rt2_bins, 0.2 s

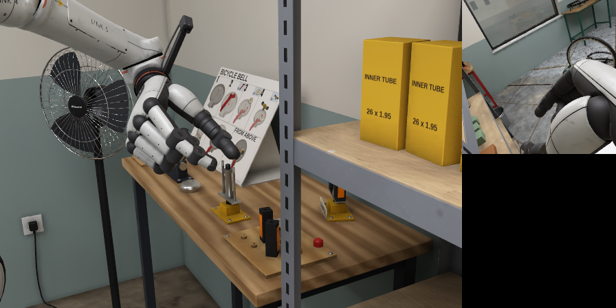R 407 -157 278, 14 -83 -54, -98 -21 6, 28, tips 21 32 177, 22 100 178, 9 62 105, -14 57 94, -30 56 85. Camera -137 -647 506, 73 62 -30, 64 -77 -4

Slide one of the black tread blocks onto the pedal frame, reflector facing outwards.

0 152 143 115 152 139 131 230 128 133 127 129 123 127 128 128 126 128 128 126 128 128 126
